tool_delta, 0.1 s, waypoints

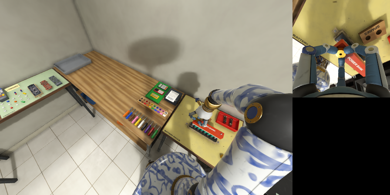R 347 615 303, 0 100 0, 94 0 -33, 20, tips 0 -19 132, 15 7 132, -15 10 132. Base. Camera 1505, 0 77 63, 100 0 0

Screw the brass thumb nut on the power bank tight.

R500500499500500501486t500503498i495499498m504496498 B500501500
